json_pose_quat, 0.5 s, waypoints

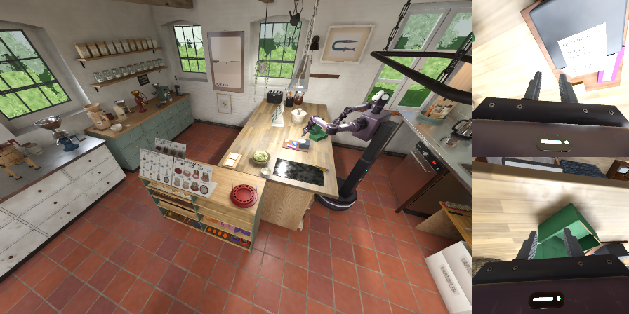R 462 -75 116, 23 45 -87, -80 60 10, 46. L 505 420 134, 30 0 -95, -18 98 -5, 30. Base. Camera -571 1994 1226, 68 -37 -64, -50 -87 -2
{"right": {"position": [0.462, -0.075, 0.116], "rotation": [0.207, -0.422, 0.869, 0.156], "gripper": 0.046}, "left": {"position": [0.505, 0.420, 0.134], "rotation": [0.152, -0.094, 0.984, -0.012], "gripper": 0.030}, "base": [0.000, 0.000, 0.000]}

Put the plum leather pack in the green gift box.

{"right": {"position": [0.462, -0.075, 0.115]}, "left": {"position": [0.512, 0.585, 0.125], "rotation": [0.084, -0.262, 0.961, 0.023], "gripper": 0.066}}
